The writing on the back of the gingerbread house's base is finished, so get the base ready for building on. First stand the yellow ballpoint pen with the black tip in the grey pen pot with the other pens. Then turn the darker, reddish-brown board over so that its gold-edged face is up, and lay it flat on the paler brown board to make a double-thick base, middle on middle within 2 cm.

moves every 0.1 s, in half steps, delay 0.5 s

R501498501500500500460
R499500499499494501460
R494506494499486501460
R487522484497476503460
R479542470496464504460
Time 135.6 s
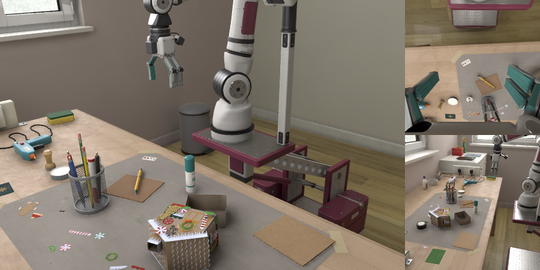C521 R463569538500600501565501424120e537486581

R469560457493456504460
R461574449493454504469
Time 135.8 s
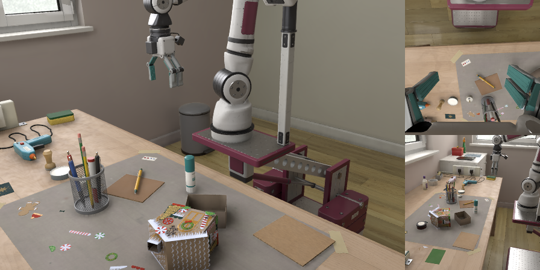C521 R463569538500600501566501425118e537486581

R458580446493458504500
R459586445493458504500
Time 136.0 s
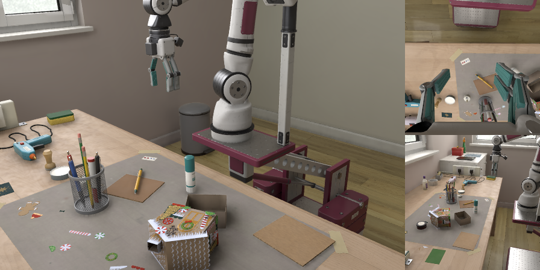C521 R462571537499600500571501429079e537486581

R461588446493460504500
R462590450493460504500
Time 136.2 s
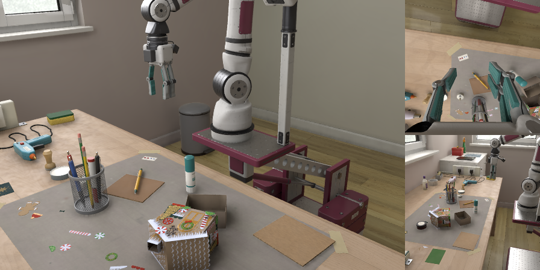C521 R459577533498600498581500441050e532485580

R468588456491462503500
R475578466493464501500
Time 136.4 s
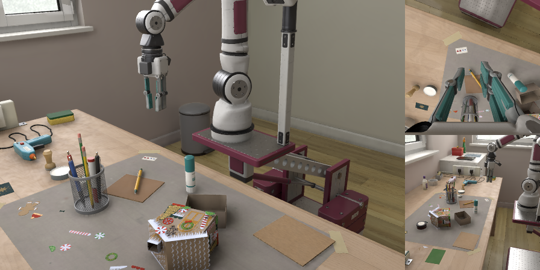C521 R455585527498600495589500455032e524485577

R482560476494470503500
R490540487496480501500
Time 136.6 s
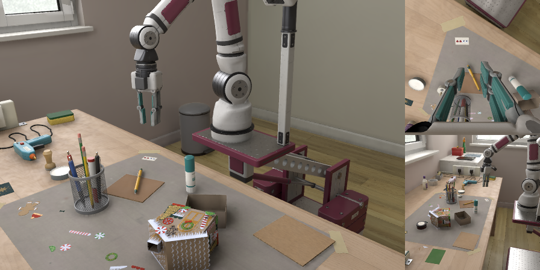C521 R450596521498600493595500470032e513485572

R496518496497490500500
hold
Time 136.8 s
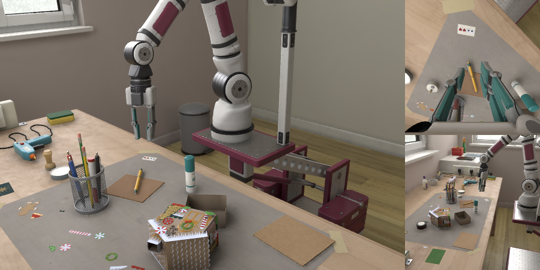C521 R447604516498600491598500481032e501487567

R501498501
hold
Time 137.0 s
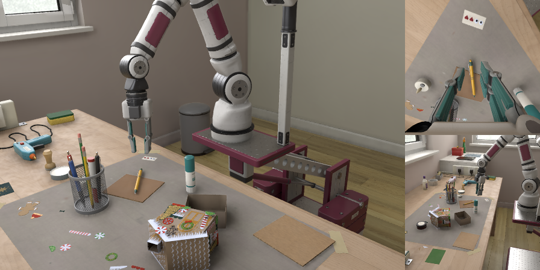C521 R444615512500599488600499498032e492490563

hold
hold
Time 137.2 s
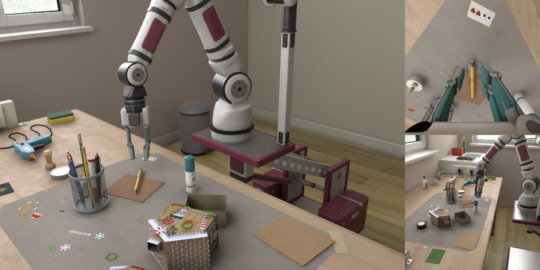C521 R443619510501599487600500504032e487493561

hold
R501492501
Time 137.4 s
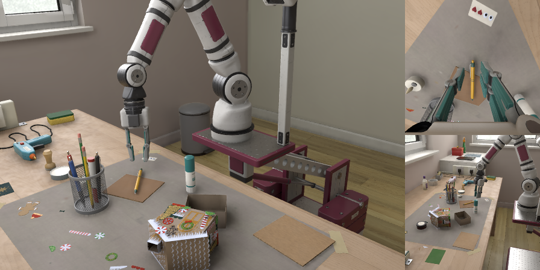C521 R443619510501599486600500505032e486493561

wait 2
R501498501
R501508501
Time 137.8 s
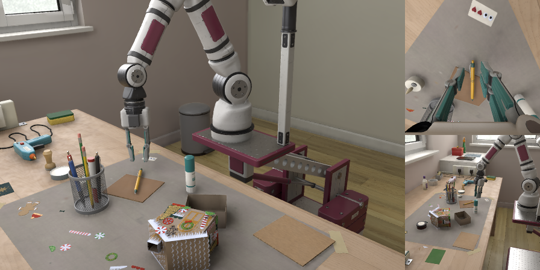C521 R443619510501599486600500505032e486493561

R501518501
R501532501499498501500
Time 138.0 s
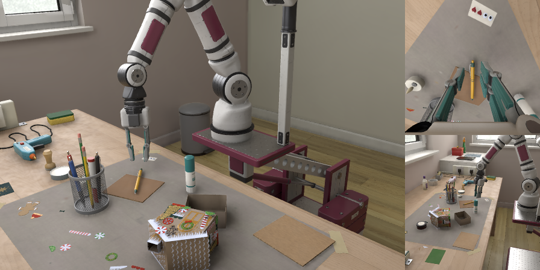C521 R443619510501599486600500505032e486493561

R503540503
R501534501
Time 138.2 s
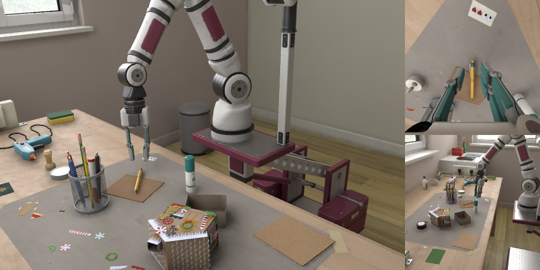C521 R443619510501599486600500505032e486493561

R501522501
R500510503
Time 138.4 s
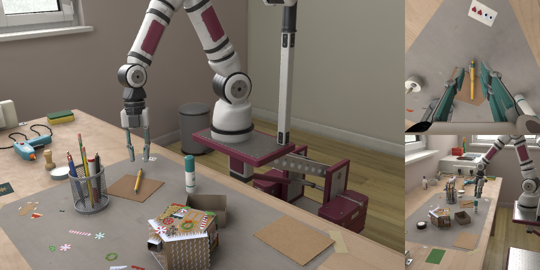C521 R443620510501599486600500505032e485493561

R500504503
hold
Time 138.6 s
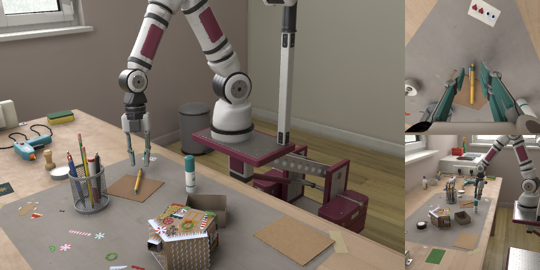C521 R443625510501599486600500506032e483494559

hold
R500500503
